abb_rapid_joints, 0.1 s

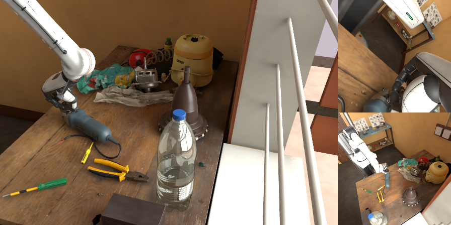R joints 7 36 107 5 83 157, 485 56 825, 14 25 -96, -85 52 1, 0, tips 24 56 155, 26 77 157, 9 64 89, -14 61 80, -31 60 72. Torso joints 534. Base. Camera 711 -999 1511, 14 81 -56, 99 -15 3
MoveAbsJ [6.6,36.0,107.5,5.3,83.2,156.7], vmax, fine, tool0;
g_MoveTo 0.0;
Set_thumb [24.5,55.8,155.0];
Set_index [26.3,77.0,156.9];
Set_middle [9.3,63.8,88.8];
Set_ring [-14.1,60.8,79.8];
Set_little [-31.4,59.8,72.3];
Set_torso [534.3];
Set_base [0.0,0.0,0.0];

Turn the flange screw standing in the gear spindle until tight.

MoveAbsJ [4.8,37.7,104.2,-1.0,87.6,151.8], vmax, fine, tool0;
Set_thumb [24.5,54.8,155.0];
Set_index [26.3,78.1,156.9];
Set_middle [9.3,63.3,88.8];
Set_ring [-14.1,59.8,79.8];
Set_little [-30.9,59.8,72.2];
Set_base [0.1,0.1,0.0];
